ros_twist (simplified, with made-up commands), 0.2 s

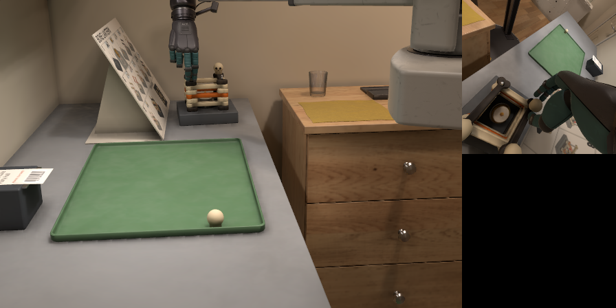R 717 -245 138, 13 -19 -97, -47 85 -23, 34, tips 15 23 122, 24 72 123, 6 72 123, -9 32 78, -19 32 70. Base. Camera -7 1170 431, 38 -87 -31, -92 -39 -2

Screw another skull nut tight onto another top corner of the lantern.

twist: {linear: {x: -0.001, y: 0.000, z: -0.001}, angular: {x: 0.00, y: -0.01, z: 2.09}}
gripper: {position: 0.031}
thumb: {thumb_x: 0.000, thumb_y: 0.011, thumb_z: 0.000}
index: {index_x: 0.000, index_y: -0.010, index_z: 0.000}
middle: {middle_x: 0.000, middle_y: -0.010, middle_z: 0.000}
ring: {ring_x: 0.000, ring_y: 0.000, ring_z: 0.000}
little: {little_x: 0.000, little_y: 0.000, little_z: 0.000}
cmd_vel: {linear: {x: 0.000, y: 0.000}, angular: {z: 0.00}}
